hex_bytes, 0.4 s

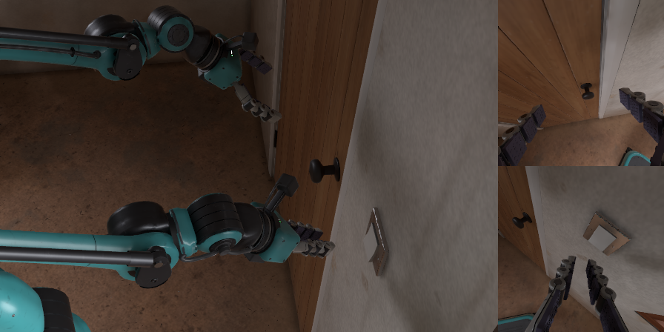R 126 993 596, 63 71 32, 55 -12 -83, 21. L 58 990 920, 70 70 8, 12 0 -99, 116. Camera 2261, 1 80 60, 100 -1 0

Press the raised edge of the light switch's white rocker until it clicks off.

6DB7246BD7F47FE8003F48037FC80B800800800000
